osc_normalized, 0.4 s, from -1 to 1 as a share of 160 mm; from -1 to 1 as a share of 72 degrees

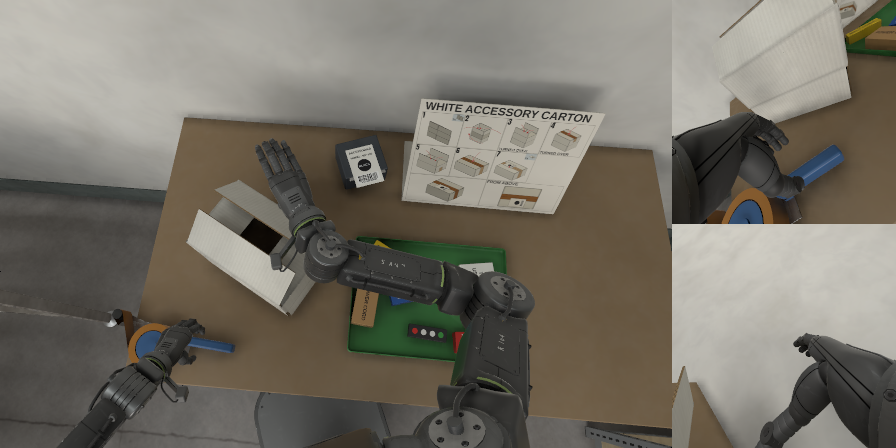R 561 -101 359, 70 12 -71, 70 12 71, 81, tips 12 -31 88, 17 110 90, 3 111 91, -10 111 88, -26 105 70. L 343 177 109, -7 -12 -99, -89 45 0, 45, tips 12 -10 104, 18 -68 105, 3 -68 105, -11 -68 103, -23 -71 92. Base. Camera 211 -116 1066, 31 -9 -95, -30 -95 0

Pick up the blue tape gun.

[0.000, 0.000, 0.000, 0.000, 0.000, 0.000, -1.00, 0.000, 0.000, 0.000, 0.000, 0.000, 0.000, 0.000, 0.000, 0.000, 0.000, 0.000, 0.000, 0.000, 0.000, 0.000, -0.002, 0.001, -0.350, 0.000, 0.000, 0.000, -0.12, 0.000, 0.000, 0.000, 0.000, 0.000, 0.000, 0.000, 0.000, 0.000, 0.000, 0.000, 0.000, 0.000, 0.000, 0.000, 0.000, 0.000, 0.000]
